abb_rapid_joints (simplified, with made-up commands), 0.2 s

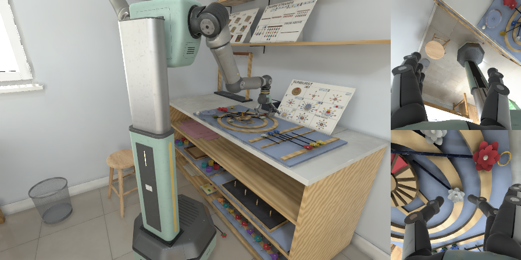R joints 28 5 7 62 17 -89 25, 618 -354 854, 2 -3 -100, 63 -78 4, 48, tips 0 -34 145, 23 100 132, 0 32 147, -23 103 129. L joints 162 52 -139 121 -84 39 -127, 410 330 1315, 0 0 -100, 0 -100 0, 126, tips 0 76 145, 23 -74 147, 0 -74 147, -23 -74 147. Torso joints 888. Base. Camera -782 -694 1308, 77 50 -38, 54 -84 -2
T_ROB_R: MoveAbsJ [28.2,5.2,6.9,62.3,17.1,-89.1,25.5], v10, fine, tool0;
T_ROB_R: g_MoveTo 47.5;
T_ROB_R: Set_thumb [0.0,-33.6,145.2];
T_ROB_R: Set_index [23.0,99.9,131.6];
T_ROB_R: Set_middle [0.0,31.6,146.7];
T_ROB_R: Set_ring [-23.0,102.5,129.3];
T_ROB_L: MoveAbsJ [161.5,52.2,-138.7,121.3,-83.8,39.0,-126.7], v10, fine, tool0;
T_ROB_L: g_MoveTo 126.1;
T_ROB_L: Set_thumb [0.0,75.7,144.9];
T_ROB_L: Set_index [23.0,-74.0,146.6];
T_ROB_L: Set_middle [0.0,-74.0,146.6];
T_ROB_L: Set_ring [-23.0,-74.0,146.6];
Set_torso [888.0];
Set_base [0.0,0.0,0.0];

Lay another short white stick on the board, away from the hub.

T_ROB_R: MoveAbsJ [28.3,4.9,7.3,60.7,16.9,-87.5,25.5], v50, fine, tool0;
T_ROB_R: g_MoveTo 47.6;
T_ROB_R: Set_thumb [0.0,-33.9,145.2];
T_ROB_R: Set_index [23.0,103.7,127.8];
T_ROB_R: Set_middle [0.0,31.3,146.7];
T_ROB_R: Set_ring [-23.0,102.5,129.4];
